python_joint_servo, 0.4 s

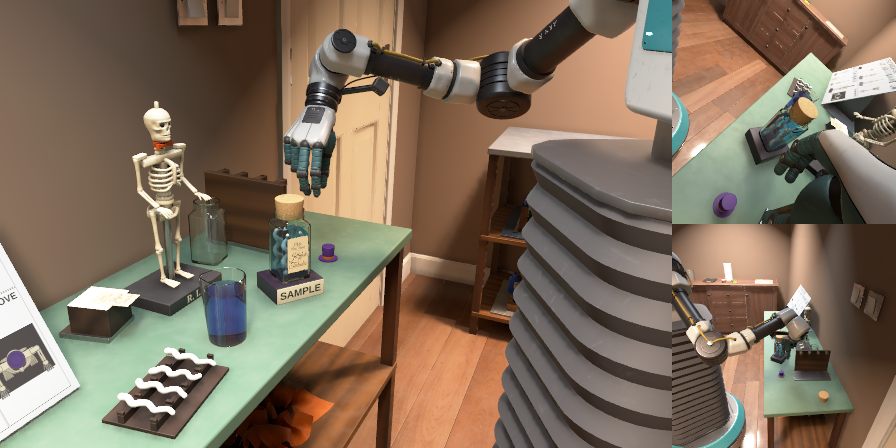R joints 12 54 96 89 -86 -61, 418 -398 140, 0 2 -100, 36 93 2, 37, tips 15 21 125, 24 73 126, 6 72 125, -10 40 66, -21 39 60. Torso joints 359. Base. Camera 437 584 427, -5 -94 -34, -100 5 2
arm.servo_j([0.211, 0.943, 1.670, 1.546, -1.500, -1.063])
arm.gripper.move(0.037)
arm.move_thumb(0.015, 0.021, 0.125)
arm.move_index(0.024, 0.073, 0.126)
arm.move_middle(0.006, 0.072, 0.125)
arm.move_ring(-0.010, 0.040, 0.066)
arm.move_little(-0.021, 0.039, 0.060)
torso.move(0.359)
base.move(0.000, 0.000, 0.000)

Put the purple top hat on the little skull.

arm.servo_j([0.128, 0.913, 1.648, 1.501, -1.439, -1.133])
arm.move_ring(-0.010, 0.040, 0.065)
arm.move_little(-0.021, 0.039, 0.059)
